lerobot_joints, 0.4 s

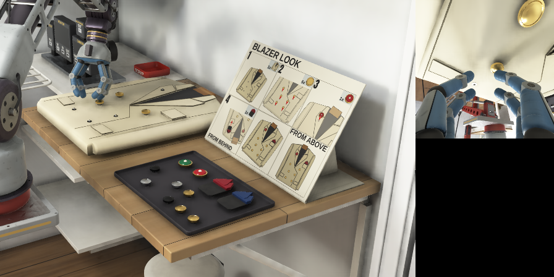R joints -45 56 66 2 84 95, 708 434 77, -32 -29 -90, 64 -77 2, 34, tips 18 -25 147, 18 24 146, -18 25 147, -18 -25 147. Torso joints 399. Camera -33 -1248 744, 52 75 -40, 83 -56 3
{"j1.pos": -45.2, "j2.pos": 55.5, "j3.pos": 66.0, "j4.pos": 1.5, "j5.pos": 84.1, "j6.pos": 95.1, "grip.pos": 27, "thumb_x.pos": 18.3, "thumb_y.pos": -25.4, "thumb_z.pos": 146.7, "index_x.pos": 18.4, "index_y.pos": 24.2, "index_z.pos": 145.9, "middle_x.pos": -18.4, "middle_y.pos": 25.1, "middle_z.pos": 146.5, "ring_x.pos": -18.4, "ring_y.pos": -25.2, "ring_z.pos": 146.8, "t1.pos": 398.8}

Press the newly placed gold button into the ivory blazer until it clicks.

{"j1.pos": -42.0, "j2.pos": 49.1, "j3.pos": 75.7, "j4.pos": 0.9, "j5.pos": 81.4, "j6.pos": 91.7, "grip.pos": 32, "thumb_x.pos": 18.3, "thumb_y.pos": -26.9, "thumb_z.pos": 146.7, "index_x.pos": 18.4, "index_y.pos": 28.5, "index_z.pos": 147.7, "middle_x.pos": -18.4, "middle_y.pos": 26.7, "middle_z.pos": 146.5, "ring_x.pos": -18.4, "ring_y.pos": -26.9, "ring_z.pos": 146.8, "t1.pos": 398.8}
